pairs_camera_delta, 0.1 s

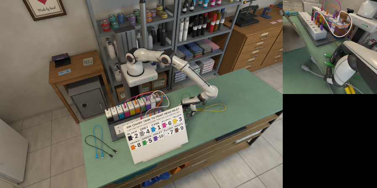R 360 176 1319, -12 88 46, -86 -33 40, 9, tips 24 45 154, 25 89 156, 9 61 105, -14 57 94, -30 55 84. Base. Camera 1960, -7 -68 -73

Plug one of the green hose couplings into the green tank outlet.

position x=+12 y=+5 z=-6 rotation rx=-0.1 ry=+0.0 rz=-0.1 grip=+1 thumb thumb_x=+0 thumb_y=-1 thumb_z=+0 index index_x=+0 index_y=+1 index_z=+0 middle middle_x=+0 middle_y=+0 middle_z=+0 ring ring_x=+0 ring_y=+0 ring_z=-1 little little_x=+0 little_y=+0 little_z=+0 | base forward=+0 left=+0 turn_left=+0.0
